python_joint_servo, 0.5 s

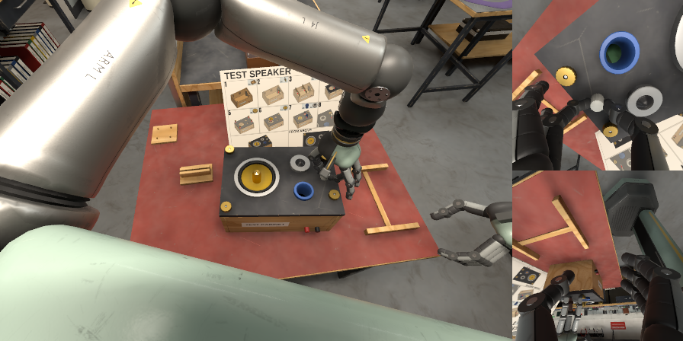R joints 112 91 -119 113 -73 30 -73, 363 -371 963, -6 57 -82, -99 -11 -1, 70, tips 0 -45 145, 23 44 147, 0 43 147, -23 43 147. L joints 107 -6 -110 89 -69 17 71, 464 -96 966, 0 1 -100, 40 92 0, 13, tips 0 16 143, 23 -78 144, 0 -15 145, -23 -78 145. Torso joints 760. Base. Camera 121 13 1472, 52 12 -85, 23 -97 0
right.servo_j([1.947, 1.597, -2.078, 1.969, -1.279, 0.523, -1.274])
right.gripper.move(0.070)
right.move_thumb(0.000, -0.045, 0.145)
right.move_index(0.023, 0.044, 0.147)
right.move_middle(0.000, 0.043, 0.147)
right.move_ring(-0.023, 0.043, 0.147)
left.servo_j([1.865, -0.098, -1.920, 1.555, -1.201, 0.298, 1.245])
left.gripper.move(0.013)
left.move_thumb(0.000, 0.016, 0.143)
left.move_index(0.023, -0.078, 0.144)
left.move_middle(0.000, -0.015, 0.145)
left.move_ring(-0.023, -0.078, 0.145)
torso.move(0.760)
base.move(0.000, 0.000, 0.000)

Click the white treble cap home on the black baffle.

right.servo_j([1.947, 1.595, -2.078, 1.965, -1.279, 0.525, -1.275])
right.gripper.move(0.071)
right.move_index(0.023, 0.043, 0.147)
right.move_ring(-0.023, 0.044, 0.147)
left.servo_j([1.852, -0.104, -1.929, 1.549, -1.194, 0.289, 1.243])
left.gripper.move(0.000)
left.move_thumb(0.000, -0.021, 0.118)
left.move_middle(0.000, 0.038, 0.099)
left.move_ring(-0.023, -0.079, 0.145)
